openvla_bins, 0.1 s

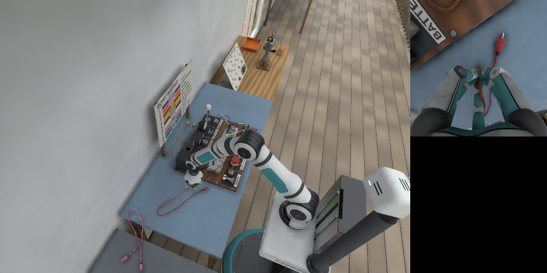R -70 293 1529, -4 65 76, -27 72 -64, 1, tips 0 -9 145, 9 -3 145, 5 7 144, -5 7 145, -9 -3 145. Base. Camera 2196, 4 -65 -76

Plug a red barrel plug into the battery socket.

128 126 126 128 128 128 7 128 129 127 127 128 127 128 128 127 128 127 127 129 128 127 128 128 128
